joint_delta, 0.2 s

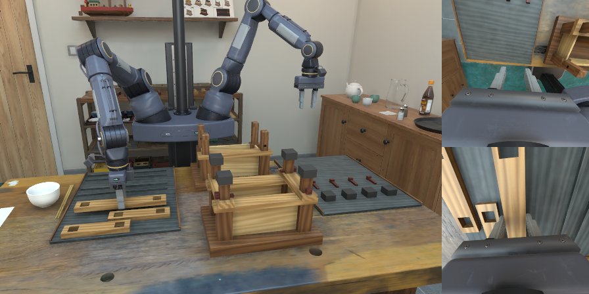R joints 10 60 3 80 -34 42 107, 550 -240 41, 0 0 -100, -100 -1 0, 43. L joints 34 5 -12 102 -15 58 -39, 296 503 282, 0 0 -100, 0 -100 0, 40. Torso joints 567. Base. Camera 1521 -78 562, -93 16 -34, 17 98 0

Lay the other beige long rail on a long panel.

R486450514521507537470490 B500500500
